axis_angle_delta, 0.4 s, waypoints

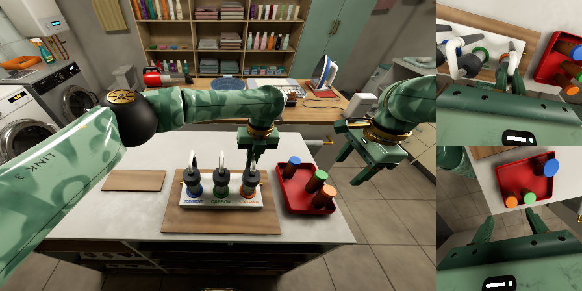R 394 -353 231, 0 0 -100, 100 -1 0, 68. L 468 -109 181, 1 0 -100, -1 -100 0, 11. Base. Head 0 45. Camera 124 0 590, 71 1 -71, 1 -100 0

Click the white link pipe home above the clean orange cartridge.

right position: 0.0 0.0 0.0
left position: 0.0 0.0 -1.3; rotation: 0.68 -0.31 0.66 0.1; gripper: 0.0
base: 0.0 0.0 0.0
head: -0.1 0.0
